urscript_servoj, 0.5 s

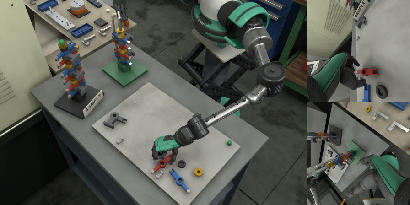R joints 1 76 30 119 122 -81 105, 404 -236 247, -2 99 -17, 40 -15 -90, 96, tips 15 -12 123, 21 106 124, 4 106 125, -13 107 122, -28 104 102. L joints 99 69 -97 71 113 -47 -63, 616 458 60, 25 22 -94, -65 76 1, 29, tips 15 -16 124, 15 -77 126, 6 -43 75, -10 -40 66, -21 -39 60. Torso joints 229. Base. Camera 918 925 1079, -31 -55 -77, -86 50 -1
servoj([0.0115, 1.3301, 0.5170, 2.0801, 2.1209, -1.4163, 1.8338]) # right
rq_move(0) # right
set_thumb([0.015, -0.012, 0.123]) # right
set_index([0.021, 0.106, 0.124]) # right
set_middle([0.004, 0.106, 0.125]) # right
set_ring([-0.013, 0.107, 0.122]) # right
set_little([-0.028, 0.104, 0.102]) # right
servoj([1.7223, 1.2047, -1.6951, 1.2388, 1.9722, -0.8221, -1.1057]) # left
rq_move(177) # left
set_thumb([0.015, -0.016, 0.124]) # left
set_index([0.015, -0.077, 0.126]) # left
set_middle([0.006, -0.043, 0.075]) # left
set_ring([-0.010, -0.040, 0.066]) # left
set_little([-0.021, -0.039, 0.060]) # left
set_torso([0.229])
set_base([0.000, 0.000, 0.0000])

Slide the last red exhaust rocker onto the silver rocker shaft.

servoj([0.0118, 1.3306, 0.5163, 2.0799, 2.1214, -1.4155, 1.8333]) # right
servoj([1.6608, 1.1885, -1.6870, 1.2176, 1.9991, -0.7779, -1.1497]) # left
rq_move(178) # left
set_index([0.016, -0.077, 0.125]) # left
set_ring([-0.010, -0.039, 0.066]) # left
set_little([-0.021, -0.038, 0.060]) # left
set_base([0.000, 0.000, -0.0003])
